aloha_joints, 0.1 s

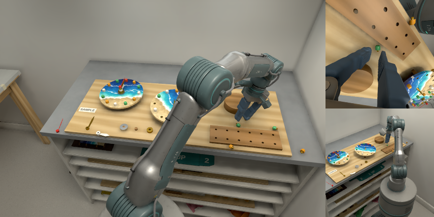R joints 36 35 81 7 78 -63, 505 -312 62, -12 23 -97, -40 88 26, 23. Torso joints 49. Base. Camera -201 -171 789, 68 19 -71, 21 -98 -5
[0.633, 0.619, 1.406, 0.122, 1.353, -1.101, 0.25, 0.049, 0.000, 0.000, 0.000]

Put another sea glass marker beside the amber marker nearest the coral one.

[0.630, 0.618, 1.426, 0.125, 1.334, -1.099, 0.25, 0.049, 0.000, 0.000, 0.000]
